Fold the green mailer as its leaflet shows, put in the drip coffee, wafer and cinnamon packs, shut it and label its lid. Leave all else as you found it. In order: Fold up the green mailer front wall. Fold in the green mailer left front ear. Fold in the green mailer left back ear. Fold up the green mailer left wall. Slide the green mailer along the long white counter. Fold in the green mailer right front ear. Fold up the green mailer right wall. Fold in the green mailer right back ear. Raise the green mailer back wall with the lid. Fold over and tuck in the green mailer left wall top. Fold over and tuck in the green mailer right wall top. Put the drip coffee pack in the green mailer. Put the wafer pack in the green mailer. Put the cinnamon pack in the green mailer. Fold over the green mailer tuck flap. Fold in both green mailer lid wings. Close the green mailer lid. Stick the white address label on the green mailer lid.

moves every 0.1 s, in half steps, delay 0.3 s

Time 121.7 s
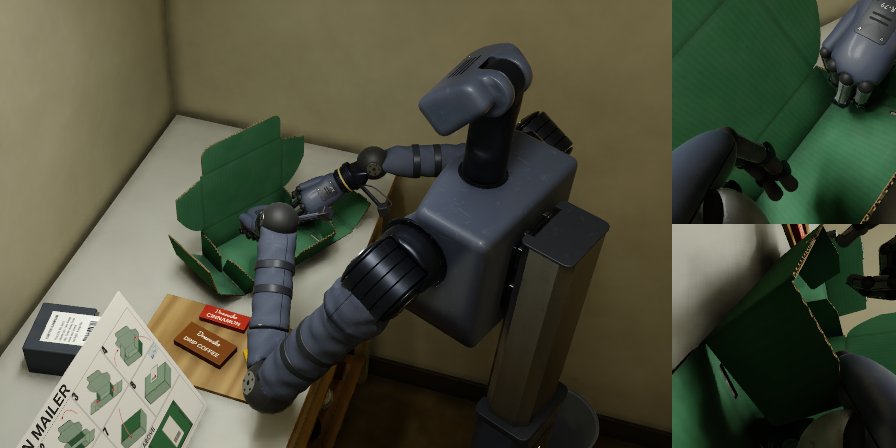C543 R487865653450579535431488428000t513541623i524553626m506552624r490543556l478542551e604818655 L473847607493599510545512411027t515473624i524431625m506430625r490460566l478461559e484837508

L498538501498496501500t500499501i500504500m500504500
Lt500497500i500505500m500505500
Lt500496500i500505500m500504500
Lt500496500i500505500m500504500
Li500505500m500504500
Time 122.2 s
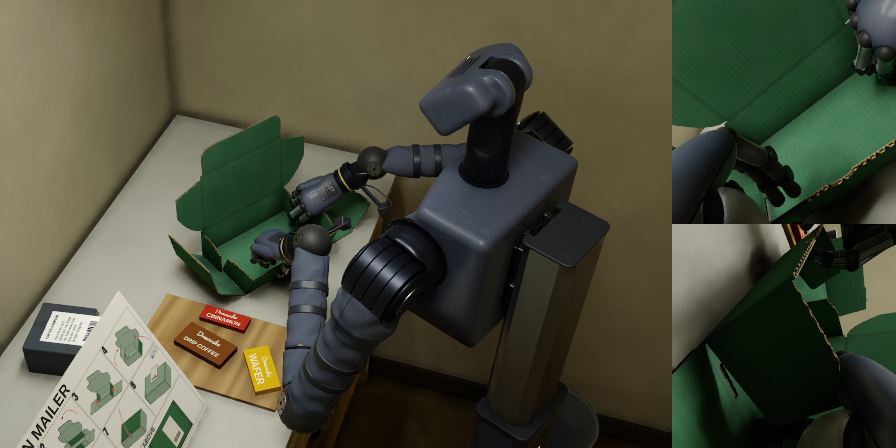C543 R487865653450579535431488428000t513541623i524553626m506552624r490543556l478542551e604818655 L476856603490599511565514426016t515468624i524438625m506437625r490460566l479461560e493841505

Lt500496500i500505500m500504500
Lt500496500i500505500m500504500
Lt500496500i500505500m500505500
Lt500501500i500501499m500505500
Lm500505500
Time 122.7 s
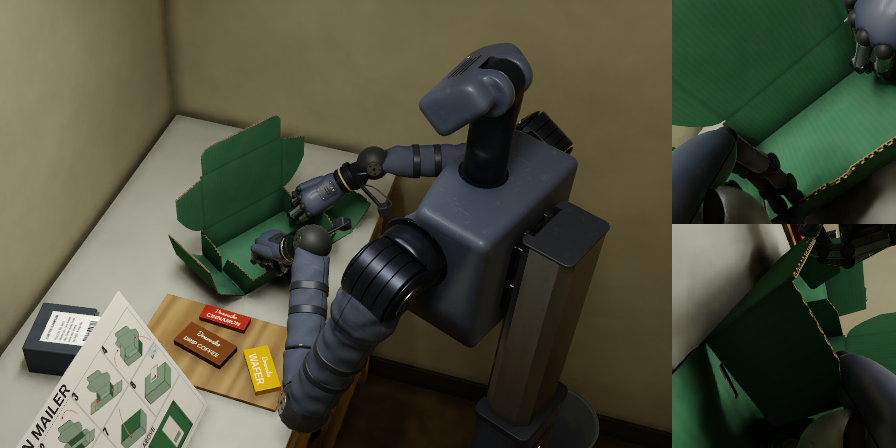C543 R487865653450579535431488428000t513541623i524553626m506552624r490543556l478542551e604818655 L476856603490599510565514426004t515463624i524445626m506443625r490460566l479461560e493841505

Lt501483494i498509497m500505497r500500499l500500499
Lt503468486i496516494m499510493r500500497l500500497
Lt505460479i494520491m499514490l501500497
Lt505462479r500500497
Rt509534481i494480490m498482490 Li492520490m500514491r500500497l501499498
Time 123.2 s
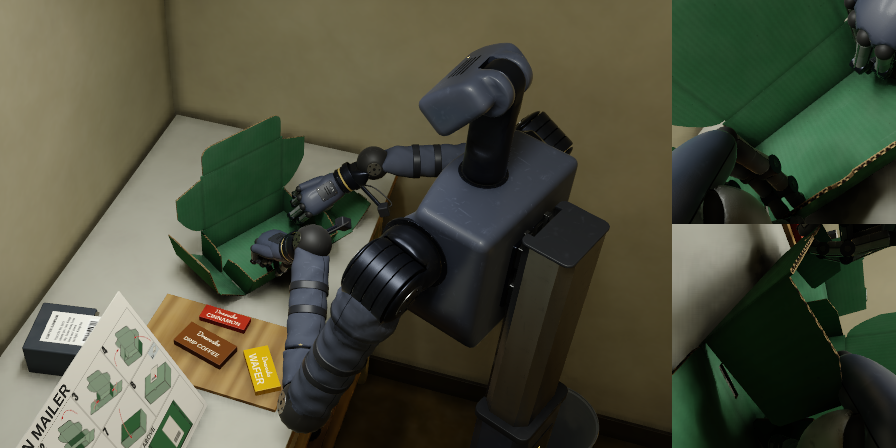C543 R487865653450579535431488428000t513541623i524553626m506552624r490543556l478542551e604818655 L476856603490599510565514426000t515462624i524448626m506448625r490460566l478461559e493841505

Ll501499498
Lr500500497l500500498
L498502501l500500498
L495506506496500498500i493521489r500499497l500500498
L489510512493500493500
